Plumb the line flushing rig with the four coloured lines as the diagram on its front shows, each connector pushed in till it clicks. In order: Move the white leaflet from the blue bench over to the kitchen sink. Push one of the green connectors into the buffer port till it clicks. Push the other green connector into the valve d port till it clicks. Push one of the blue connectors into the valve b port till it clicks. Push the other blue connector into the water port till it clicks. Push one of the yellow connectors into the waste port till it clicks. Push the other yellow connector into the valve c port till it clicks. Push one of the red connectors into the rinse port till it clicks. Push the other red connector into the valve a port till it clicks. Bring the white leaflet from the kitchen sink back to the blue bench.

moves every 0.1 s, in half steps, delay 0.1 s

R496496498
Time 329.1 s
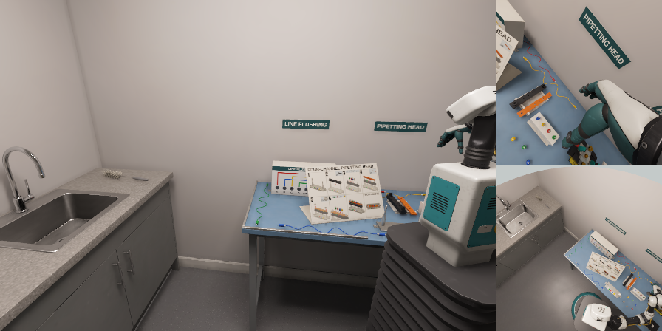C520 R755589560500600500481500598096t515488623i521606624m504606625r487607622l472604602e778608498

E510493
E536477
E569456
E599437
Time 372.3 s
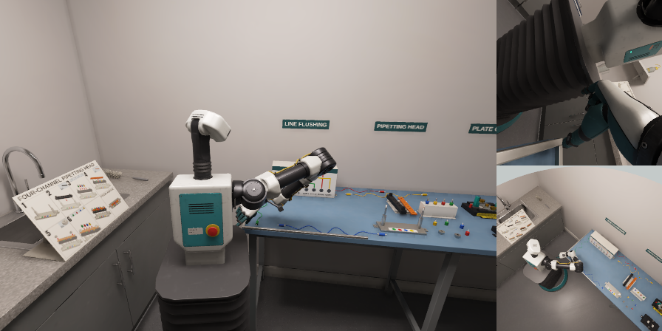C520 R491673516448585505449474418072t515488623i515606624m506543575r490540566l478539560e575586503

R498496497
hold
hold
hold
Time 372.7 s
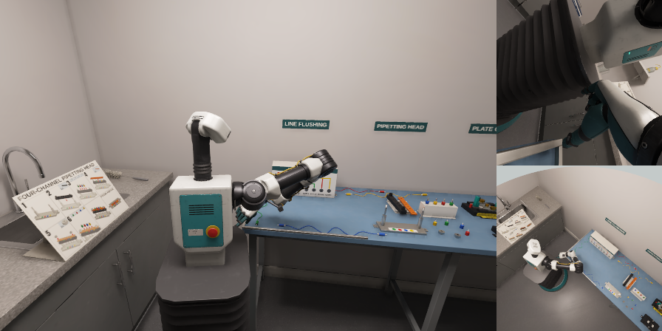C520 R491672516448585506449474418072t515488623i515606624m506543575r490540566l478539560e576588502

hold
R497498500
Rt500513502i500494502
R497498500499502498500t501516500i500489502
R500498503498504497500t500516497i500488501
R504500509493508493500t500512491i500489498
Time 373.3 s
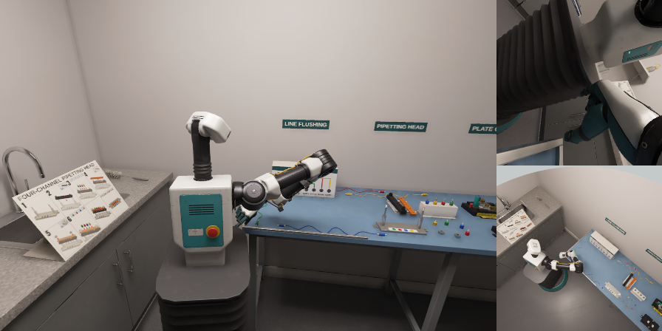C520 R491672517449586505448474419051t515503623i515595626m506543575r490540566l478539560e576588502

R510502517485514486500t501512484i500490492
R517502524478522479500t501510486i501487483
R524502530474528474500t501511491i501489485
R527502535470534472500t501511497i501490490
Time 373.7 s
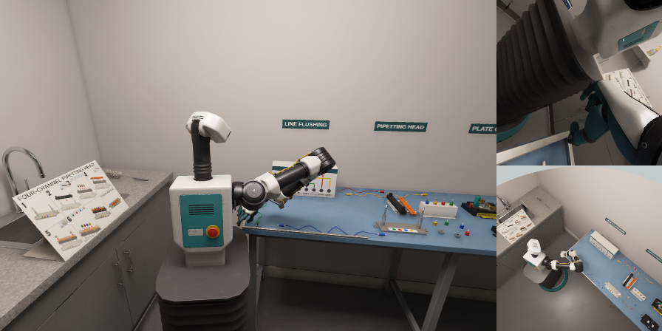C520 R494673520459591500436471429031t516516608i516580614m506543575r490540566l478539560e575586504

R530502538469536470500t501512499i501490497
R531498540468538469500i501490499
R531496540468538469500t499499499i500497499m500500499
R528494539467540472500t500506497i501491496m500500497r500500498l501501498
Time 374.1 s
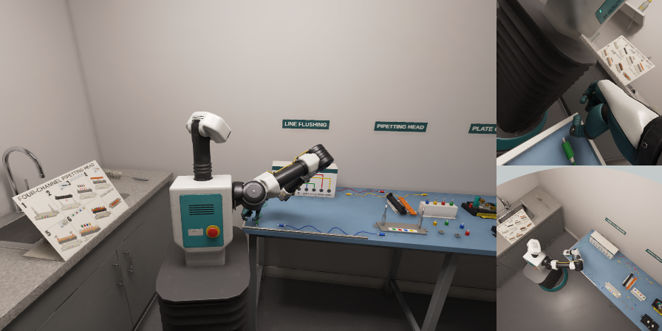C520 R503674529479597485412474459013t517528606i517568607m506543574r490540566l478539560e572583506

R528492539469540473500t500498500i500497500m500501500r500501500l501500500
R528490539471542474500t501501500m500500501
R528488539471542474500t500499500i500499501m500500501r500500501
R524488537473540475500t501511496i502489495m500500498r500500498l500500498
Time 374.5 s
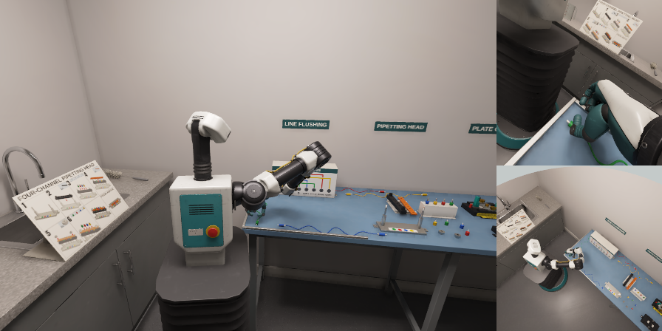C520 R510672537490594468401487492011t517528606i518565607m506544574r490541566l479539560e571581508

R520488532478534479500t500501500i500499500m500500501r500499500l499500500
R515488524482528486500t501506499i501495499m500500499r500500499l500500499
R509490516487520489500t500495502i499506503m500500502r500500501l500500501
R504494509493512493500t500497502
